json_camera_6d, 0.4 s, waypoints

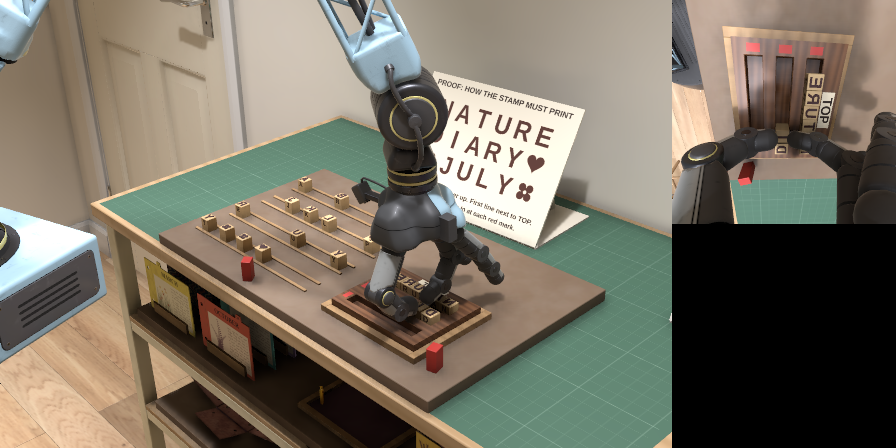R 109 105 1195, 9 87 49, 76 -38 53, 10, tips 0 -20 158, 30 118 163, 0 14 160, -30 113 166. Camera 695, -5 -89 -46
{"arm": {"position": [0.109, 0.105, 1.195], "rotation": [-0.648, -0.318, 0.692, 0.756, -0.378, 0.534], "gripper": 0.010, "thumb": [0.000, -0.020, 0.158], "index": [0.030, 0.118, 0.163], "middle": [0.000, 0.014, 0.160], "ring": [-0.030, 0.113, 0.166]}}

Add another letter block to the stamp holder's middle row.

{"arm": {"position": [0.110, 0.107, 1.195], "rotation": [-0.648, -0.318, 0.693, 0.756, -0.379, 0.533], "gripper": 0.000, "thumb": [0.000, -0.018, 0.158], "index": [0.030, 0.118, 0.163], "middle": [0.000, 0.011, 0.159], "ring": [-0.030, 0.113, 0.166]}}
